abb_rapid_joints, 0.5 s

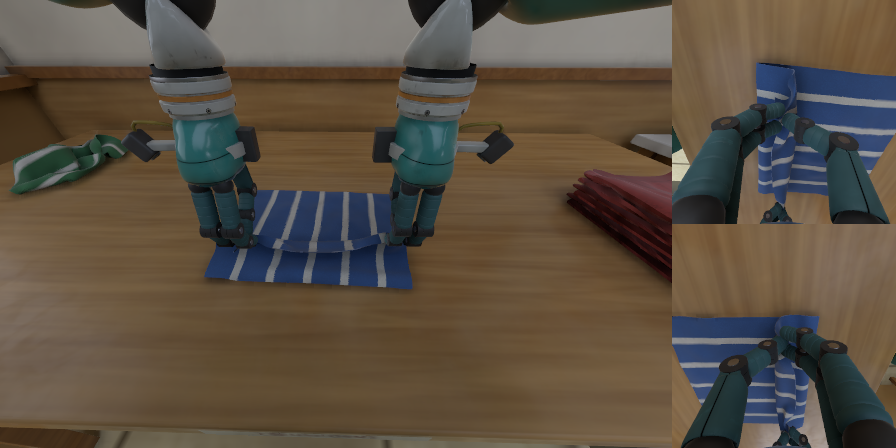R joints 76 42 -75 102 -102 83 76, 413 -84 854, 0 0 -100, -100 0 0, 0, tips 0 -5 146, 12 4 147, -12 3 147. L joints 83 49 -86 104 -96 74 72, 416 122 854, -1 0 -100, 100 -2 -1, 0, tips 0 7 142, 12 -7 144, -12 -10 145. Torso joints 488. Base. Head 0 40. Camera 193 0 1055, 77 0 -64, 0 -100 0
T_ROB_R: MoveAbsJ [76.3,42.1,-75.3,102.5,-102.1,82.9,75.8], vmax, fine, tool0;
T_ROB_R: g_MoveTo 0.0;
T_ROB_R: Set_thumb [0.0,-4.5,146.1];
T_ROB_R: Set_index [11.5,3.5,146.8];
T_ROB_R: Set_middle [-11.5,2.9,147.2];
T_ROB_L: MoveAbsJ [83.3,48.9,-86.2,104.4,-96.0,73.7,72.2], vmax, fine, tool0;
T_ROB_L: g_MoveTo 0.0;
T_ROB_L: Set_thumb [0.0,6.7,141.7];
T_ROB_L: Set_index [11.5,-6.9,143.9];
T_ROB_L: Set_middle [-11.5,-9.5,145.3];
Set_torso [487.9];
Set_base [0.0,0.0,0.0];
Set_head [0.0,40.1];

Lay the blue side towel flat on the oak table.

T_ROB_R: MoveAbsJ [75.1,40.6,-76.3,98.8,-103.7,81.2,73.6], vmax, fine, tool0;
T_ROB_R: Set_thumb [0.0,24.3,127.6];
T_ROB_R: Set_index [11.5,-18.7,134.6];
T_ROB_R: Set_middle [-11.5,-19.3,134.4];
T_ROB_L: MoveAbsJ [82.4,47.2,-87.9,101.0,-97.4,71.5,70.8], vmax, fine, tool0;
T_ROB_L: Set_thumb [0.0,-10.8,131.6];
T_ROB_L: Set_index [11.5,6.4,137.7];
T_ROB_L: Set_middle [-11.5,7.5,137.1];
Set_base [0.0,0.1,0.0];
